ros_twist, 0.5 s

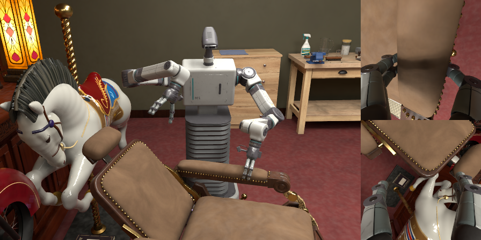R 660 -260 1079, 41 -42 -81, 59 -56 59, 126, tips 0 -75 146, 12 74 147, -12 74 147. L 759 162 795, 31 -26 -91, -91 19 -37, 76, tips 0 51 145, 12 -42 146, -12 -41 147. Camera 2112 -104 1648, -93 -4 -38, -3 100 -3

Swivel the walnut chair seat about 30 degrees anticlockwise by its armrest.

right_twist: {linear: {x: -0.003, y: -0.012, z: -0.001}, angular: {x: 0.00, y: 0.00, z: -0.01}}
right_gripper: {position: 0.126}
right_thumb: {thumb_x: 0.000, thumb_y: 0.000, thumb_z: 0.000}
right_index: {index_x: 0.000, index_y: 0.000, index_z: 0.000}
right_middle: {middle_x: 0.000, middle_y: 0.000, middle_z: 0.000}
left_twist: {linear: {x: 0.025, y: -0.113, z: 0.001}, angular: {x: -0.01, y: 0.00, z: 0.30}}
left_gripper: {position: 0.061}
left_thumb: {thumb_x: 0.000, thumb_y: 0.000, thumb_z: 0.000}
left_index: {index_x: 0.000, index_y: 0.000, index_z: 0.000}
left_middle: {middle_x: 0.000, middle_y: -0.003, middle_z: 0.000}
